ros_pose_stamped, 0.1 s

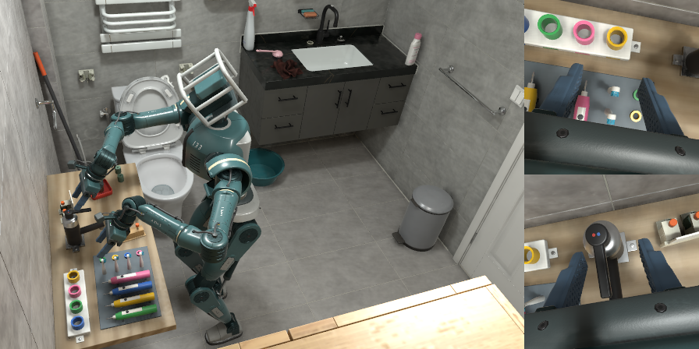R 568 73 193, 57 2 -82, 4 -100 0, 56. L 510 292 168, 60 -1 -80, -5 -100 -2, 60. Base. Camera 467 1479 1492, -30 -70 -65, -94 33 9
right_pose: {position: {x: 0.5679, y: 0.0730, z: 0.1927}, orientation: {x: -0.954, y: -0.021, z: -0.298, w: 0.005}}
right_gripper: {position: 0.0560}
left_pose: {position: {x: 0.5096, y: 0.2916, z: 0.1680}, orientation: {x: -0.949, y: 0.025, z: -0.314, w: 0.003}}
left_gripper: {position: 0.0599}
base: {forward: 0.0000, left: 0.0000, turn_left: 0.000}

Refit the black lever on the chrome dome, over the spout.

right_pose: {position: {x: 0.5538, y: 0.0339, z: 0.1989}, orientation: {x: -0.951, y: -0.058, z: -0.302, w: 0.016}}
left_pose: {position: {x: 0.5099, y: 0.2909, z: 0.1681}, orientation: {x: -0.949, y: 0.025, z: -0.314, w: 0.004}}
base: {forward: -0.0001, left: 0.0000, turn_left: 0.000}
